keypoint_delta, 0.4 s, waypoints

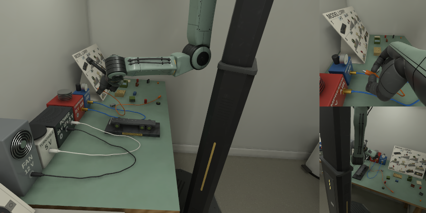R -249 359 806, -53 83 19, 25 -6 97, 0, tips 23 42 128, 25 66 131, 8 54 76, -14 51 67. Base. Camera 1263, 4 46 89, 100 -9 0

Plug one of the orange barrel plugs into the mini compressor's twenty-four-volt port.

R501524475520512490516512490t501507497i501494497m500500500r500499501 B500500500
